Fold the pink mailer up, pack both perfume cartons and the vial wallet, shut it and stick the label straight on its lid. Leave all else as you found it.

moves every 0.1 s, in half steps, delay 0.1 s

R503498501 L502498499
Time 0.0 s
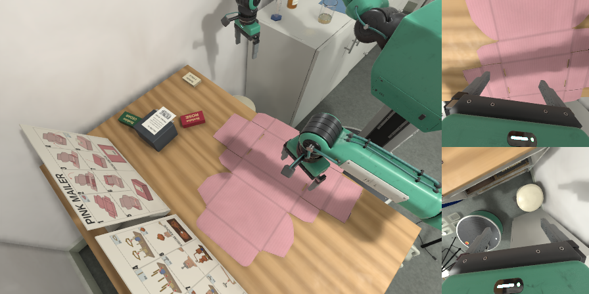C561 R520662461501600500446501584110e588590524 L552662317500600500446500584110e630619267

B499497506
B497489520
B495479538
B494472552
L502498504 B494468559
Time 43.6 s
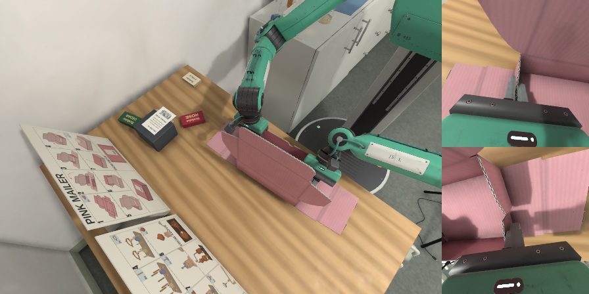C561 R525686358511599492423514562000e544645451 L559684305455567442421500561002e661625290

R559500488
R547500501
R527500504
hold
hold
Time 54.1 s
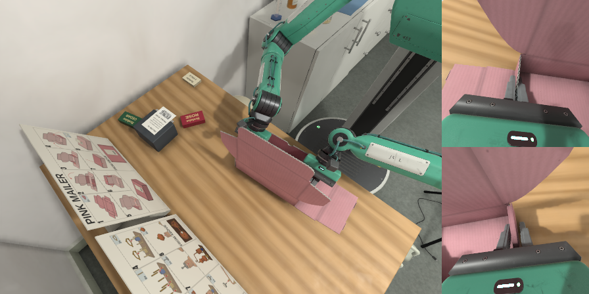C561 R512687344465584459422498562017e552652457 L559684305454568443422500563002e661625289

R503520501500500500500
R502512499
R502512499501500502497
hold
R500510500498500501486
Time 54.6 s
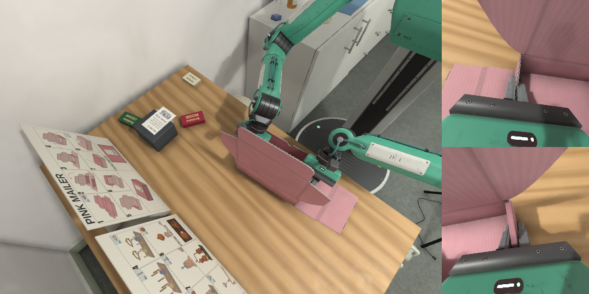C561 R512688344465584459422497562014e553652456 L559684305454568443422500563002e661625289

R500508500
hold
hold
R500506500 L501496497499498503522
R500502500 L505490502497498504500
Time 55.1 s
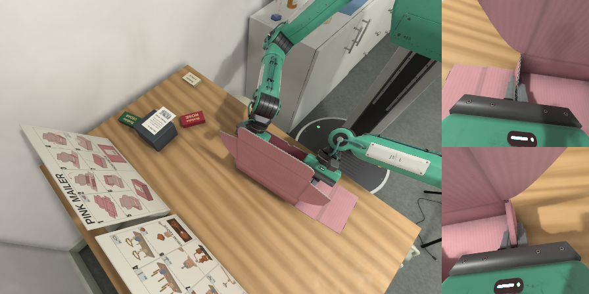C561 R512688344466584458421499562009e552652457 L559684305454568443422500562012e661625289

R500500500 L523462524
R500498500 L542436548e509486487
L552430545504502503500e518480477
L554442522509506504500
L554466470521516510500
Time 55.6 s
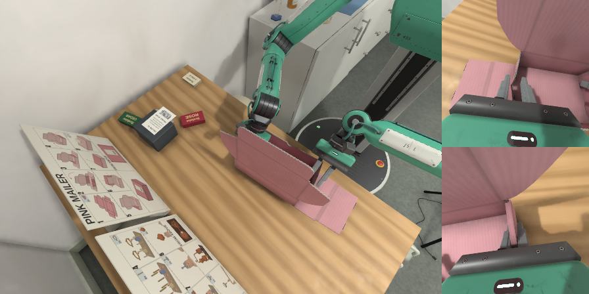C561 R512688344466584458422499562009e553652457 L569671313451568445423496564024e666622284

L558488425530526514492e644466426
L562500401535530516500e667454431
L562500401536530518494e663444446
R499498503496500497500 L561498404536530518500
R497498504491500491500 L560500406535530516496
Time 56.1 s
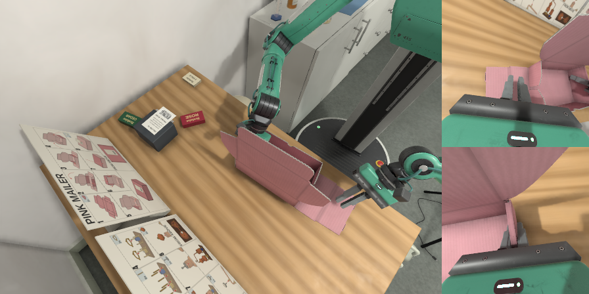C561 R512688343467584458422500562009e553652457 L585670290432571482444465575010e707609269

R497498504487500488500 L549516421531524516500
R499498503489500488500 L534536440522518513495
R499500503494500492500 L514562470513510507500
R498498501 L494574496
R500498500497500499500 L477556521
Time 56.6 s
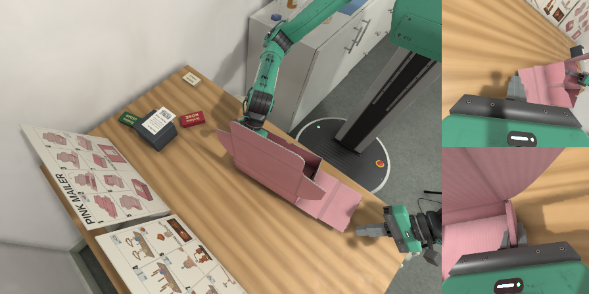C561 R512688344474584453422511562009e553652459 L591682277425566504459448574000e715604267

R503498501498500501500 L466518531499500498513e464534509
R503498501500500504500 L469482527491492491500e467520506
R504498500504500507500 L477458516484484481530e470510502
R505498497505500509500 L480452510481480476500
R507498496504500507500 L480458510480480474528
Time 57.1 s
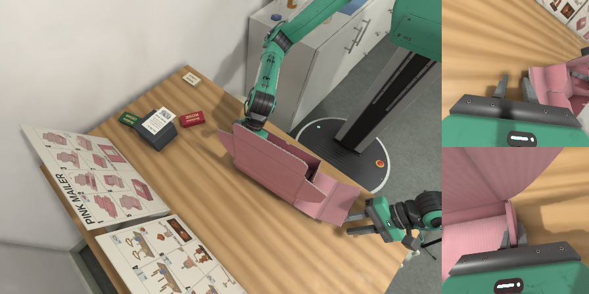C561 R512688344469584456422504563009e553652458 L585678282433574491446460574034e708608268

R507498496504498507500 L478464509480480474500
R505498497505498509500 L476464515480478474516
L474466533482482478500
L470466551485486483500
L465466558486486485500e402490519
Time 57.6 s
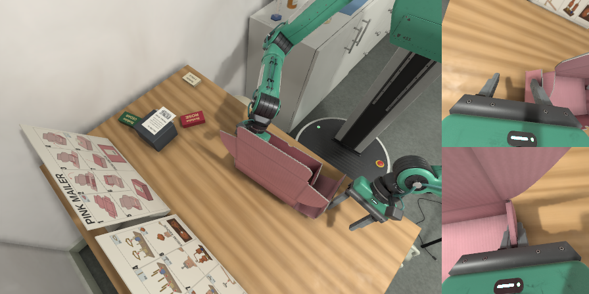C561 R512688344466584458421499562009e552652457 L578670288452582469429484568070e688607270

L458466555487488484500e396484524
L451474554488488486500e396490533
L448484551491490487503e399498540
L449504549494494492503e416510543
L450524543e434520543
